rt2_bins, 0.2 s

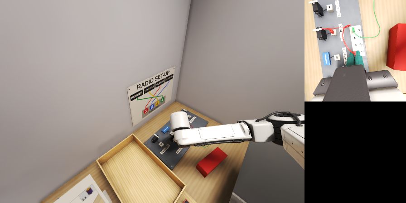R 657 -285 94, 0 -48 -88, -100 -4 2, 7. Base. Head -45 38. Camera 504 134 654, 56 -55 -61, -70 -71 0

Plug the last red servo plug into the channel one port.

0 127 128 118 127 127 127 255 128 128 128 128 128
